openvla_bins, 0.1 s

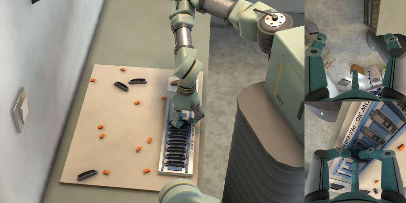R 108 71 1691, -1 73 69, -99 -8 7, 23, tips 0 -20 133, 15 9 132, -17 10 133. L 57 353 1066, 1 70 71, -31 -68 67, 142, tips 0 82 147, 71 -41 147, -71 -41 147. Base. Camera 2113, -1 -70 -71

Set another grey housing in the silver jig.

128 128 128 128 128 128 50 128 128 128 129 129 128 128 128 128 128 128 128 128 128 128 255 128 128 128 128 128 128 128 128 128 128 128 128
